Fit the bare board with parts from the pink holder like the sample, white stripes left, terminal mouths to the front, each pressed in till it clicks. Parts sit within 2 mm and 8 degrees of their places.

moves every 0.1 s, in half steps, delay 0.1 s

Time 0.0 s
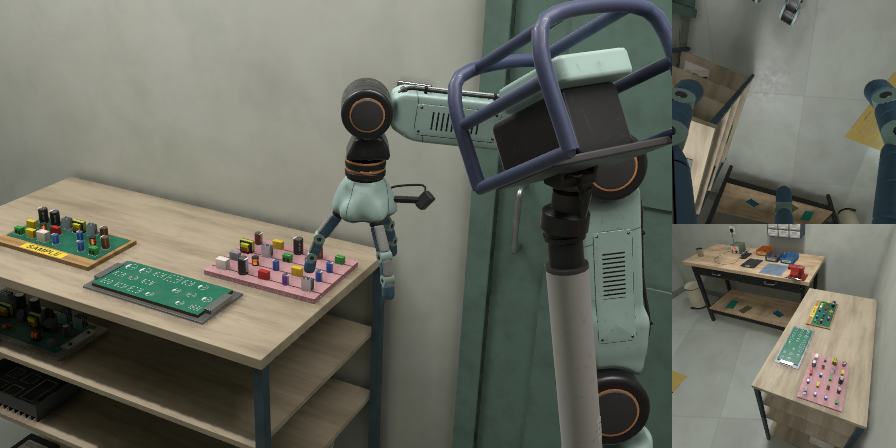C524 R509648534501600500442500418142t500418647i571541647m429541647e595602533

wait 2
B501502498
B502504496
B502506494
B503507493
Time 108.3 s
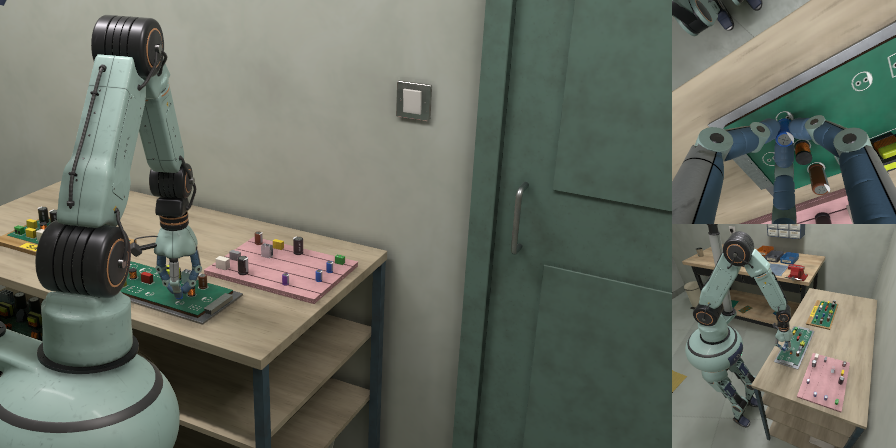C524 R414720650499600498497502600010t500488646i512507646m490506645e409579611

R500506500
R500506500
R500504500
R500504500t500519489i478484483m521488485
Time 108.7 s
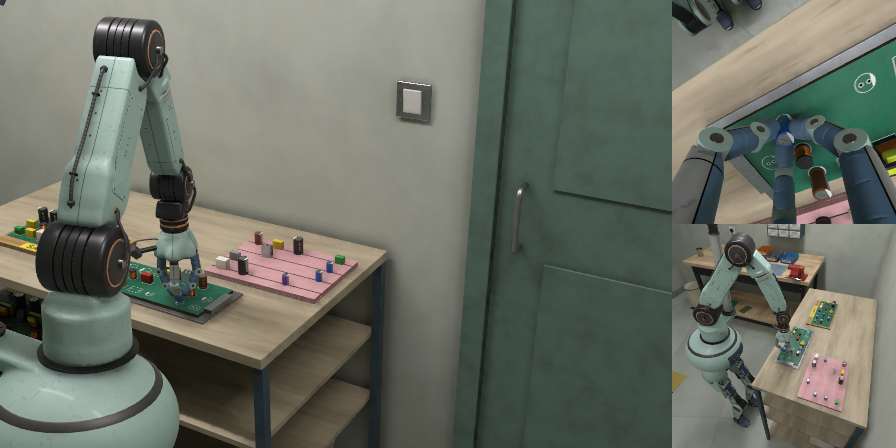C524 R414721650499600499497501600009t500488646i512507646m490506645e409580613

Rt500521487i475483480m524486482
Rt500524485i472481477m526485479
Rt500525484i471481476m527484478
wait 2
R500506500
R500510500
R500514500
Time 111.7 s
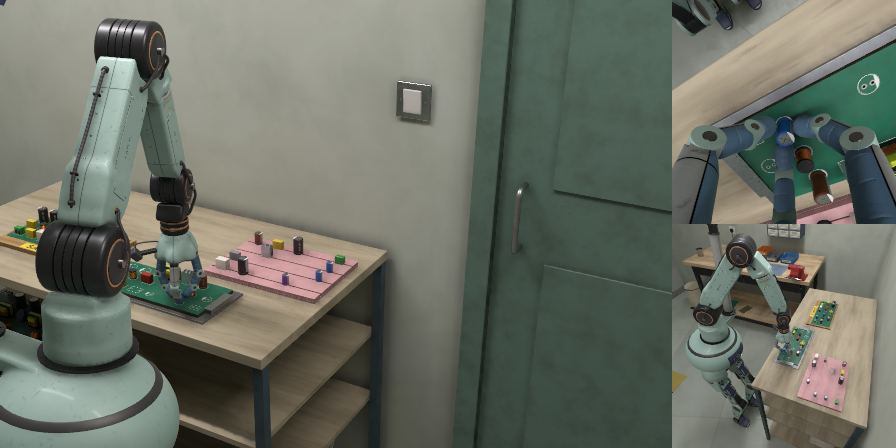C524 R414722650499600499497501600019t500483646i515509646m486509646e410581614

R500486500m498501501
R500470500t500497500i503501500m497501501
R504450505
R512436518
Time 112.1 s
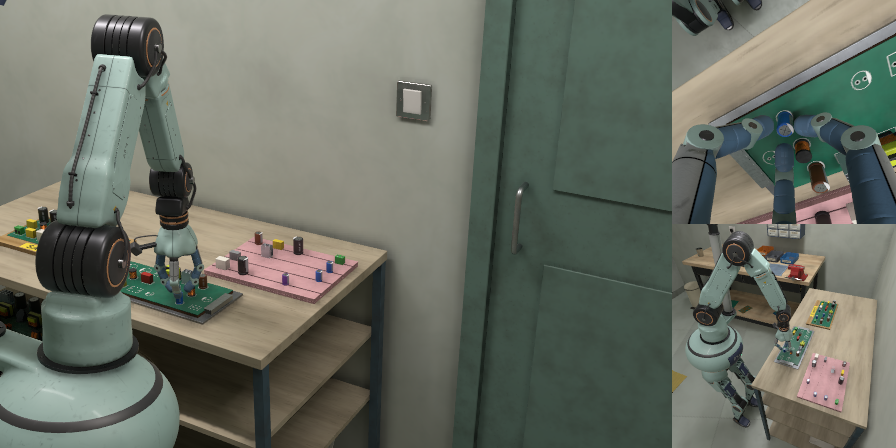C524 R415716651499600499497501600024t500480646i518510646m483510647e409577609

R532446545m498501500
R552468573
R561484589
R563490592
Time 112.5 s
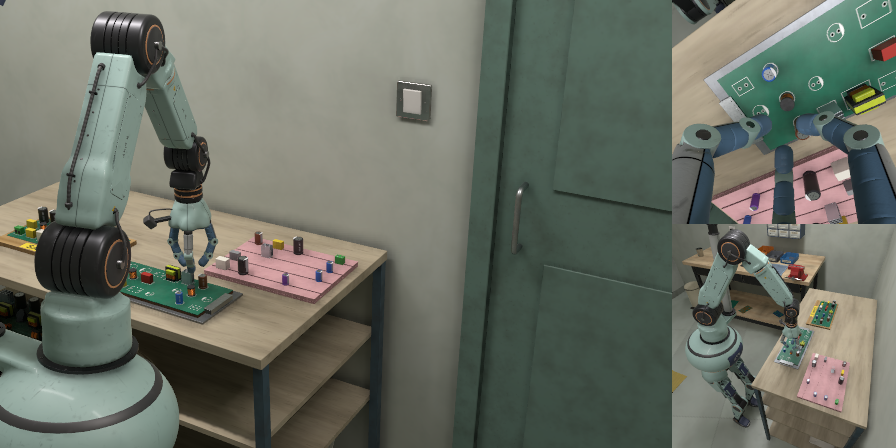C524 R425707665499600498497502600027t500479646i518510646m481511647e412579610

R565496591
R565500591
R565500591
R563500590
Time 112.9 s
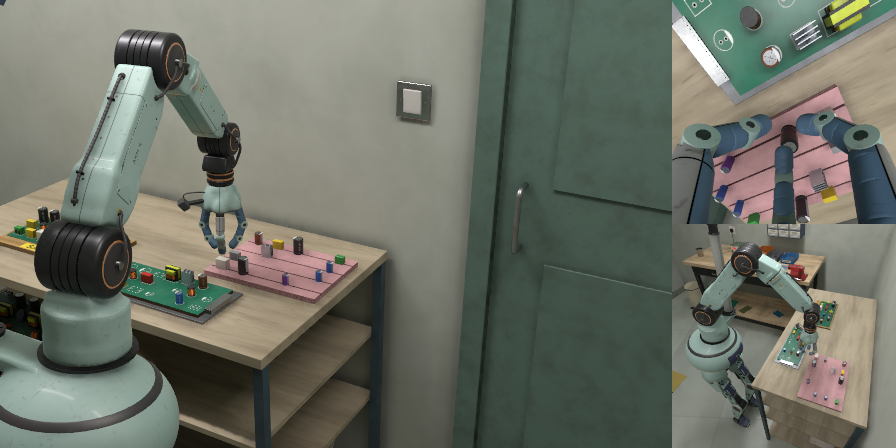C524 R439707685499600498497502600027t500479646i518510646m481511647e419590621

R565502591
R563506590
R555508580
R548512568
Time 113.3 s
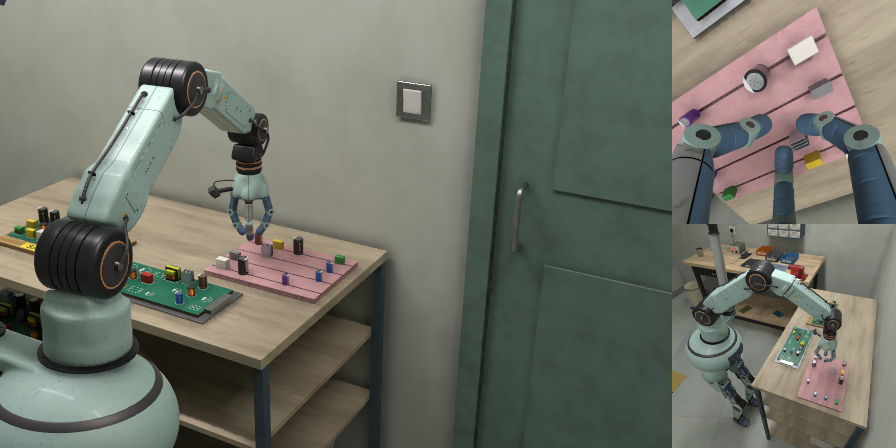C524 R452708704499600498497502600027t500479646i518510646m481511647e425606632

R533516548
R517516528
R508510513
hold
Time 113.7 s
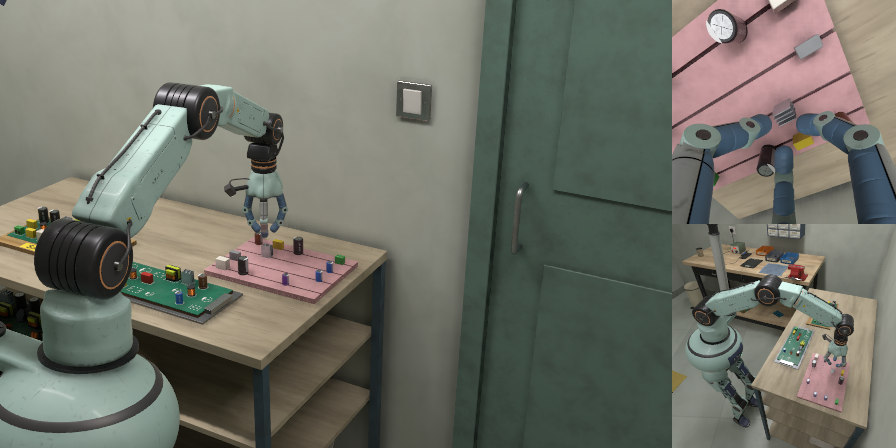C524 R457711711499600498497502600027t500479646i518510646m481511647e428616637

R500500500501500498500
hold
R500502500
R500512500500502500500
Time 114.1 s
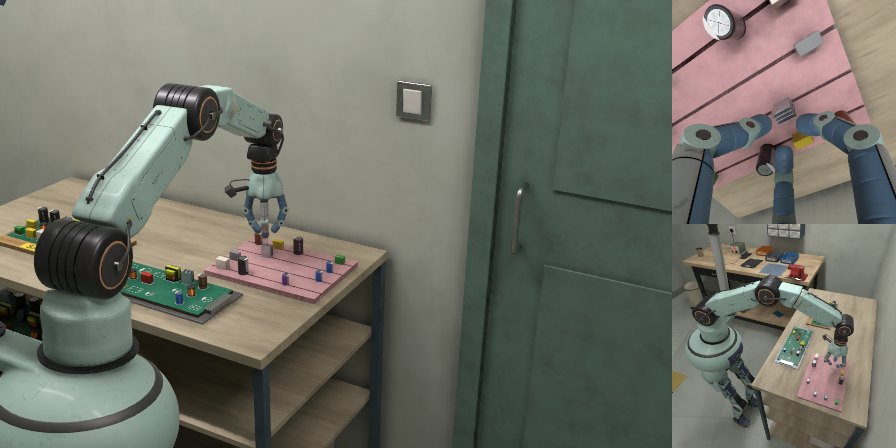C524 R457712711500600499497501600027t500479646i518510646m481511647e428616637

R500522500500504500500
R500530500
R500536500
R500534500
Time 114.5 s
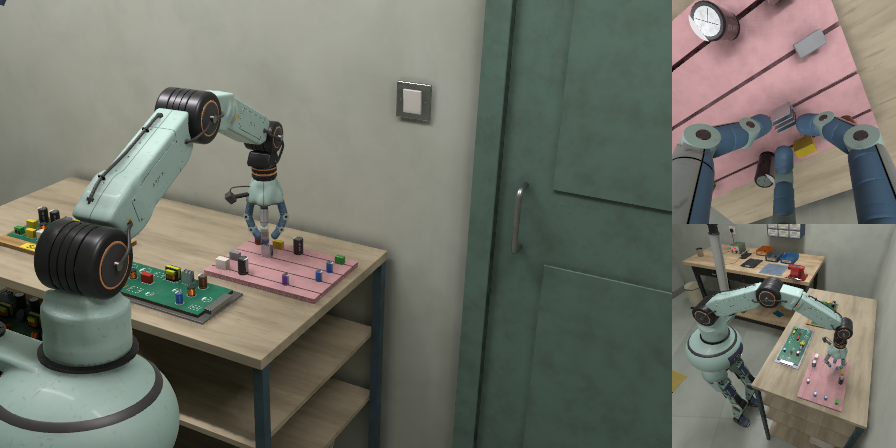C524 R457718711500600498498502600027t500479646i518510646m481511647e429619638

R500528500
R500518500
R500512500
hold
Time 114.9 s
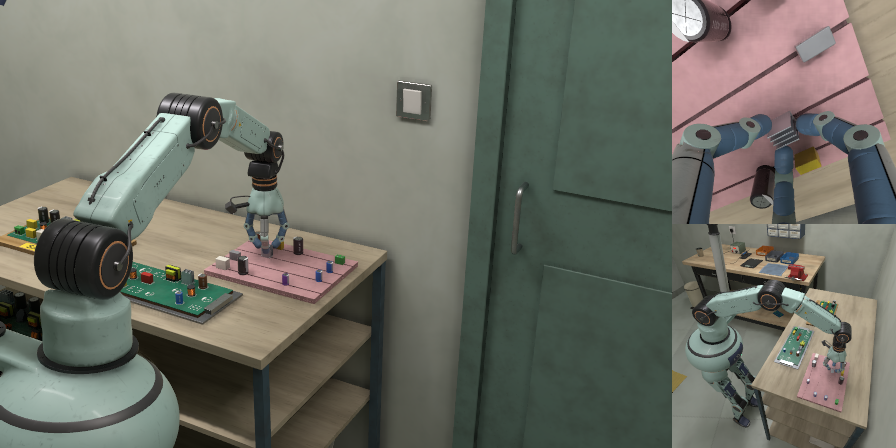C524 R457722711500600498498502600027t500479646i518510646m481511647e429621639

hold
Rt500504500i496498500m504498500
hold
Rt500504500i496498500m504497500
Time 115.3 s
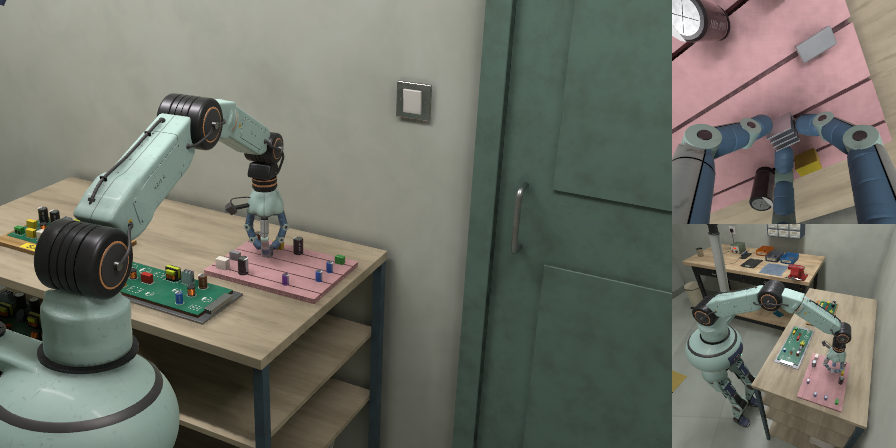C524 R457722711500600498498501600024t500481646i517510646m482510647e429621639

Rt500504500i496498500m504497500
Rt500504500i496498500m505497500
Rt500501499i497498498m503498498
Rt500504498i493496496m507496496
Rt500507496i490494494m510494494
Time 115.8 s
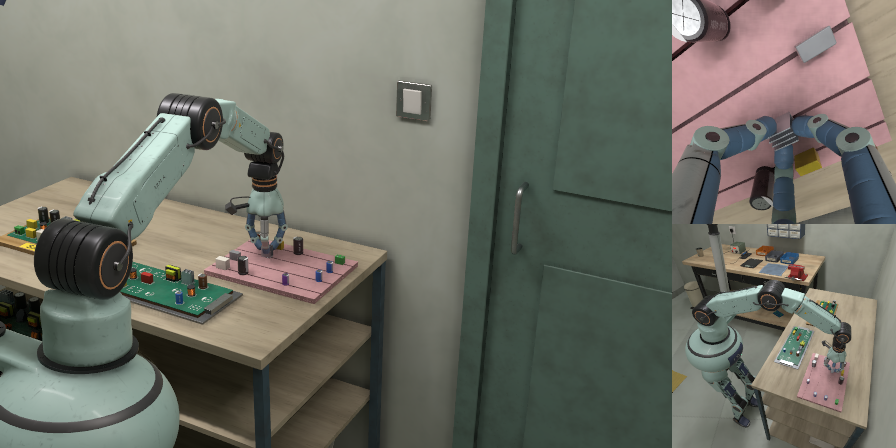C524 R457722711500600499498501600018t500483647i514508647m485508647e429621639

R499498502
R500486500i492495496
R500472500t500507497
R500450500
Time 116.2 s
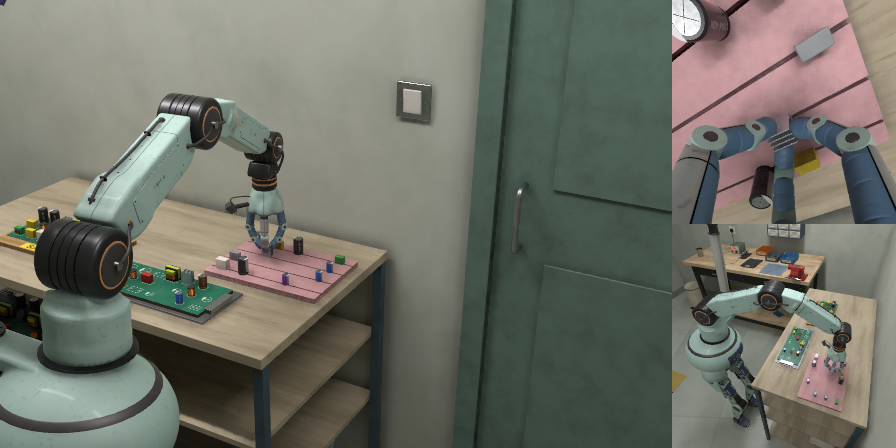C524 R457721711500600498498502600015t500484646i513507646m486508646e429620639

R492434497
R459440482i491495496m509494495
R426462467
R408478458
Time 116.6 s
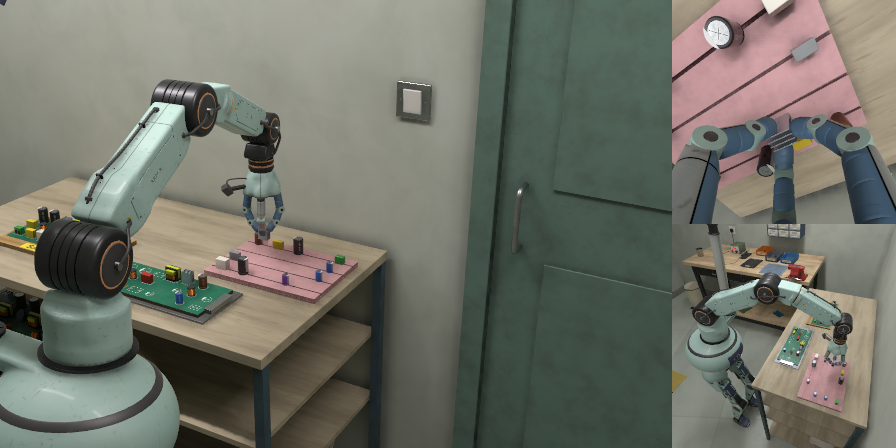C524 R451708709500600499498501600015t500484646i513507646m486508646e423607634

R402490456
R402496456
R399498457
R401500458
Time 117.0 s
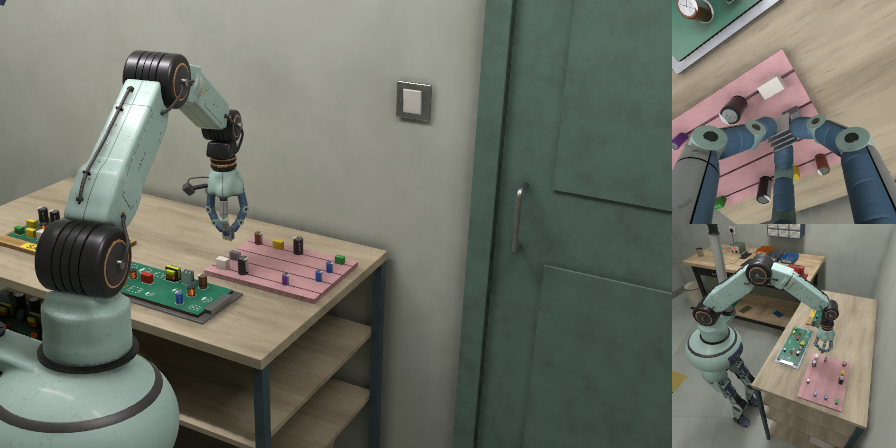C524 R432706700500600499498501600015t500484646i513507646m486508646e415597629

R402502456
R403506457498500499500
R405510459
R416518464
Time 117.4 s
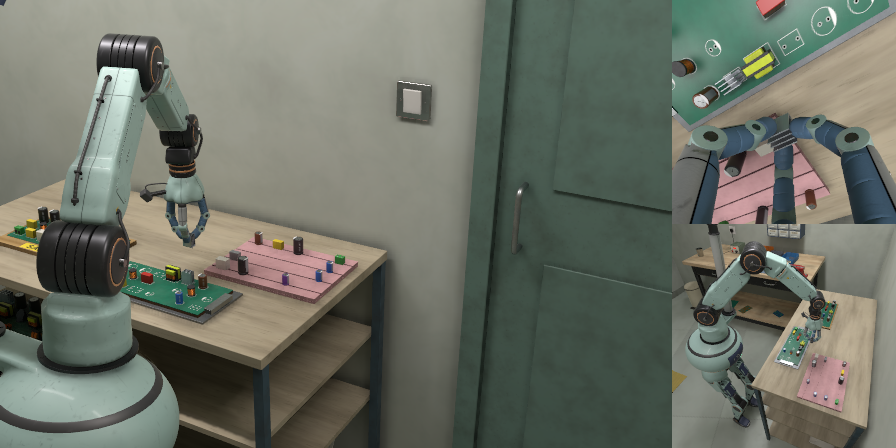C524 R408707690501600498498502600015t500484646i513507646m486508646e403588623

R435526471
R462530485
R489528495
R500518500
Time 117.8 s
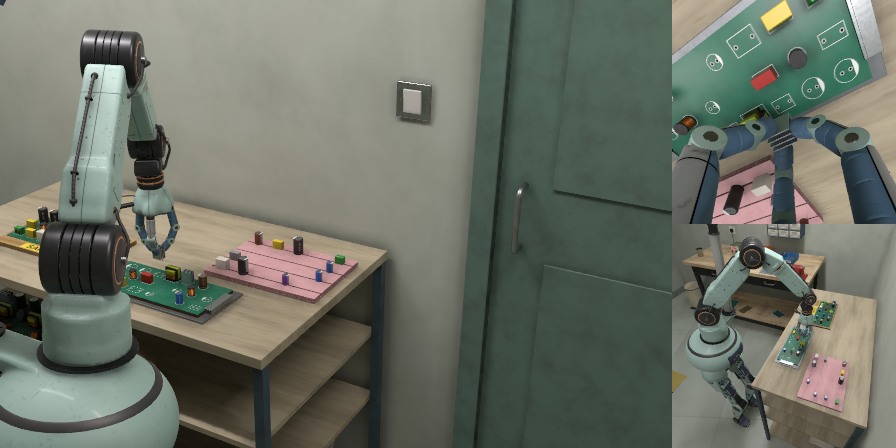C524 R396712684501600498498502600015t500484646i513507646m486508646e399588624

hold
hold
Rt500508496i492495495m509493495
R500502500
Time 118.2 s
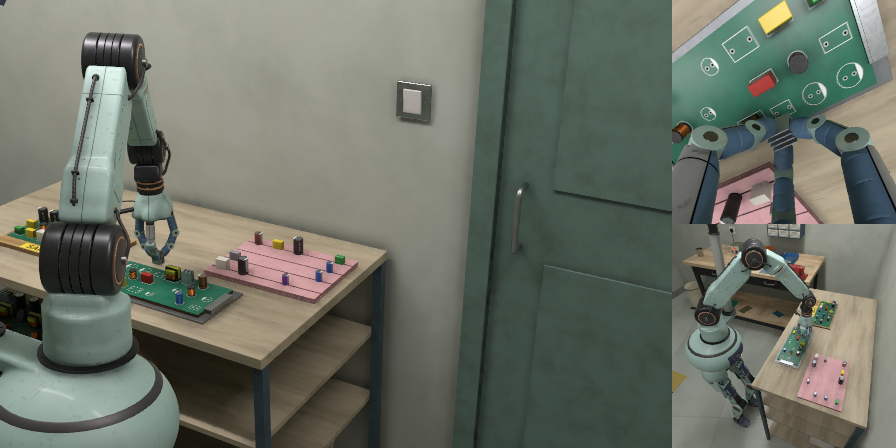C524 R396714684501600498498502600015t500484646i513507646m486508646e399589624

R500512500500498500500
R500520500499498502500
R500522500
R499520502
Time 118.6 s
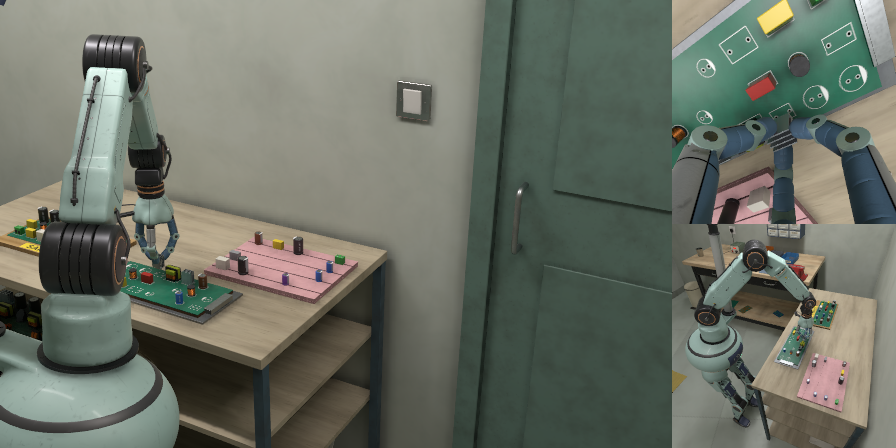C524 R396717684500600498498503600015t500484646i513507645m486507646e399591626

R499514502i493495497
R500508500
R501506498
R501506498
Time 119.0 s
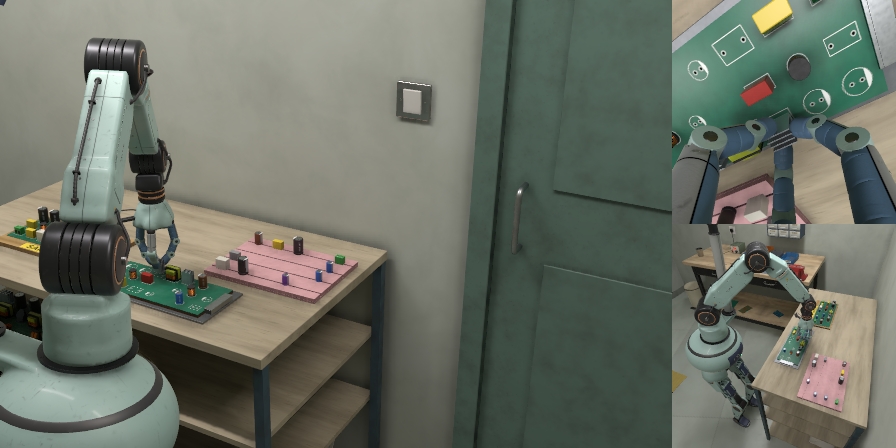C524 R396720684500600498498502600015t500484646i513507646m486508646e399592627

R500506500
R500506500
R500504500
hold
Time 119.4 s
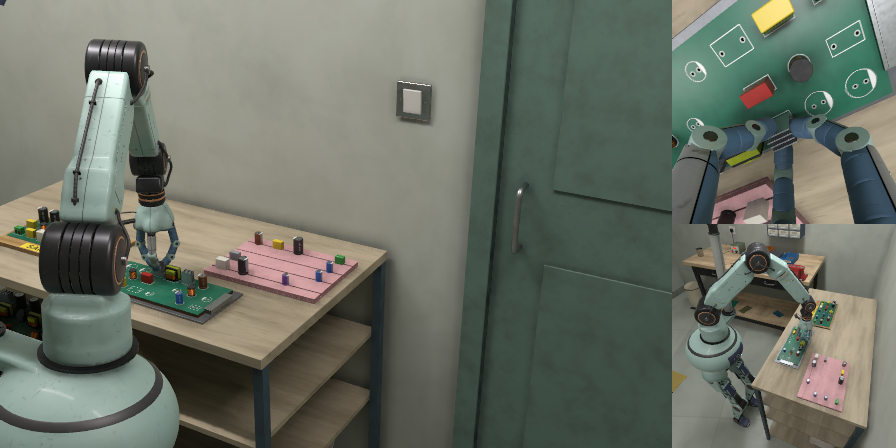C524 R396721684500600498497502600015t500484646i513507646m486508646e399592628

hold
Rt500506497i494496496m506494496
Rt500502499i498499499m502498499
Rt500499500i501501500m499501500
Rt500497500i503502500m497502500
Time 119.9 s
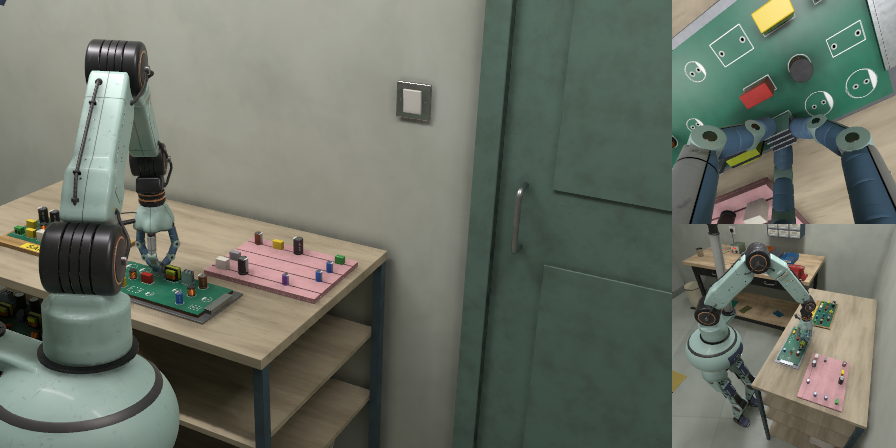C524 R396721684500600498497502600017t500483646i514508646m485508646e399593628

Rt500497500i503502500
hold
Ri503501500m498501500
R500496500t500499500i502501500
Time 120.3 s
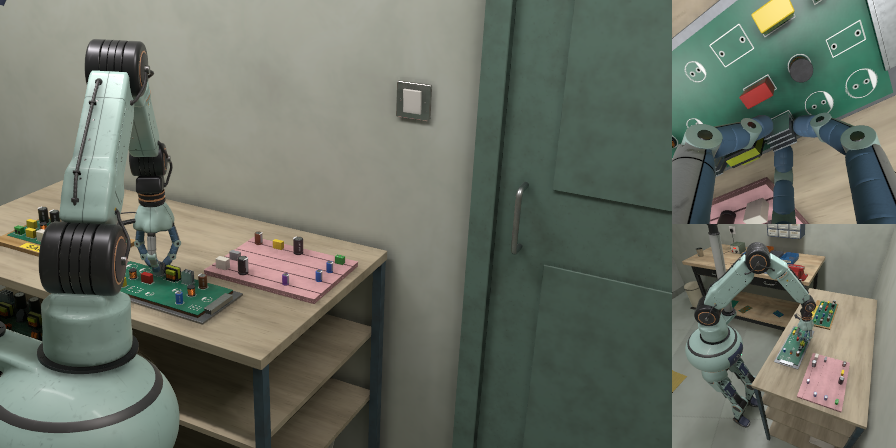C524 R396721684500600498497502600023t500480646i517509646m483510646e399593628

R500490500m499501500
R501484498503500499500
R502482497
R502482497502500501500
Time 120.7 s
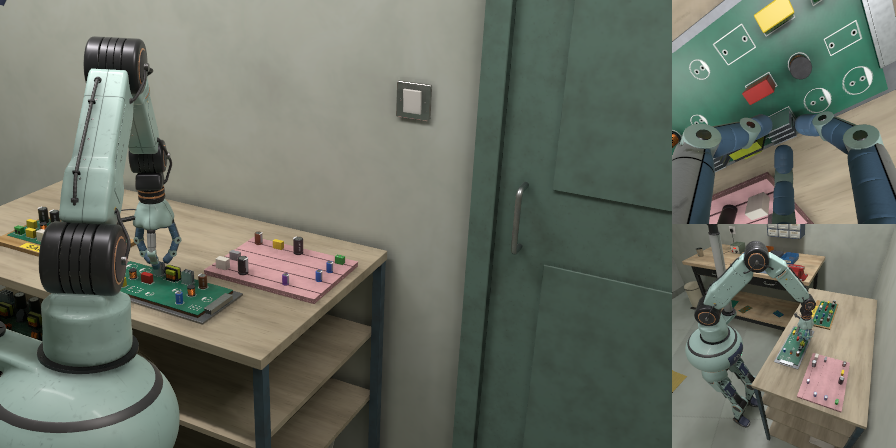C524 R396718684500600499497501600026t500479646i518510646m482510646e399590626

R502486497502500501500
R501492498
hold
hold
